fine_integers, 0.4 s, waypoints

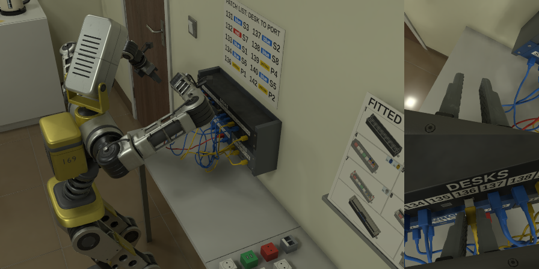R 524 13 287, 67 -3 -74, -5 -100 0, 14. L 407 330 306, 56 13 -82, 23 -97 0, 23. Base. Camera -209 -1341 1245, 37 73 -57, 89 -45 0
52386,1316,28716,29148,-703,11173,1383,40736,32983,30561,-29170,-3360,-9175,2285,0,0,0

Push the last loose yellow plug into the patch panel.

54012,1241,28660,29146,-706,11198,0,40744,32999,30573,-29169,-3357,-9176,2285,-13,-1,-1
